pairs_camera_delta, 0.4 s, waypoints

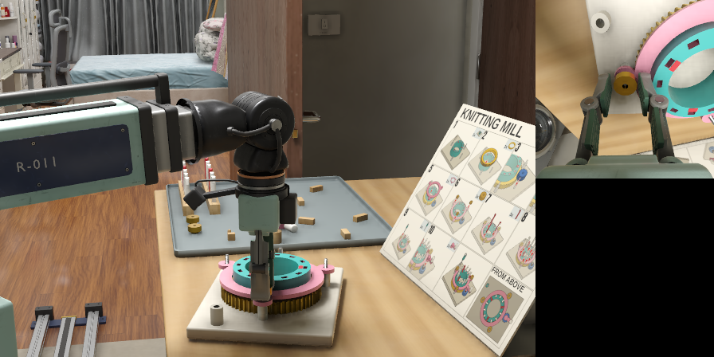R -7 144 1087, 1 97 25, 14 -24 96, 31. Base. Camera 479, -1 -97 -24

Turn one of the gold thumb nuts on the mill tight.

position x=+0 y=+0 z=+0 rotation rx=+0.0 ry=-2.1 rz=-0.5 grip=-31 | base forward=+0 left=+0 turn_left=+0.0
